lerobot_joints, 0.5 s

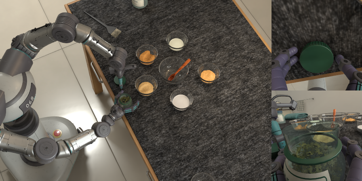R joints 72 0 90 52 18 -20 -34, 455 162 33, 34 94 0, 94 -34 0, 69, tips 0 -41 96, 8 40 97, -8 39 97. L joints 137 10 -1 86 -9 -50 115, 387 238 13, 0 0 -100, 45 -90 0, 55, tips 0 33 96, 8 -33 97, -8 -33 97. Torso joints 153. Camera 778 -566 1628, -17 43 -89, 94 33 -3
{"right_j1.pos": 71.9, "right_j2.pos": -0.1, "right_j3.pos": 90.3, "right_j4.pos": 52.2, "right_j5.pos": 17.6, "right_j6.pos": -19.5, "right_j7.pos": -34.1, "right_grip.pos": 83, "right_thumb_x.pos": 0.0, "right_thumb_y.pos": -40.7, "right_thumb_z.pos": 96.3, "right_index_x.pos": 7.6, "right_index_y.pos": 39.8, "right_index_z.pos": 97.1, "right_middle_x.pos": -7.6, "right_middle_y.pos": 39.4, "right_middle_z.pos": 97.3, "left_j1.pos": 136.5, "left_j2.pos": 10.3, "left_j3.pos": -0.8, "left_j4.pos": 86.3, "left_j5.pos": -8.9, "left_j6.pos": -49.7, "left_j7.pos": 114.5, "left_grip.pos": 66, "left_thumb_x.pos": 0.0, "left_thumb_y.pos": 33.2, "left_thumb_z.pos": 95.6, "left_index_x.pos": 7.6, "left_index_y.pos": -32.8, "left_index_z.pos": 96.5, "left_middle_x.pos": -7.6, "left_middle_y.pos": -32.9, "left_middle_z.pos": 96.6, "t1.pos": 153.2}

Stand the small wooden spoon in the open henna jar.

{"right_j1.pos": 71.7, "right_j2.pos": 12.8, "right_j3.pos": 91.5, "right_j4.pos": 70.6, "right_j5.pos": 17.9, "right_j6.pos": -13.8, "right_j7.pos": -35.0, "right_grip.pos": 83, "right_thumb_x.pos": 0.0, "right_thumb_y.pos": -40.6, "right_thumb_z.pos": 95.5, "right_index_x.pos": 7.6, "right_index_y.pos": 39.5, "right_index_z.pos": 97.0, "right_middle_x.pos": -7.6, "right_middle_y.pos": 39.7, "right_middle_z.pos": 97.3, "left_j1.pos": 140.8, "left_j2.pos": 10.0, "left_j3.pos": -2.1, "left_j4.pos": 84.5, "left_j5.pos": -7.9, "left_j6.pos": -51.6, "left_j7.pos": 115.5, "left_grip.pos": 47, "left_thumb_x.pos": 0.0, "left_thumb_y.pos": 23.9, "left_thumb_z.pos": 95.6, "left_index_x.pos": 7.6, "left_index_y.pos": -23.6, "left_index_z.pos": 96.5, "left_middle_x.pos": -7.6, "left_middle_y.pos": -23.8, "left_middle_z.pos": 96.6, "t1.pos": 153.2}
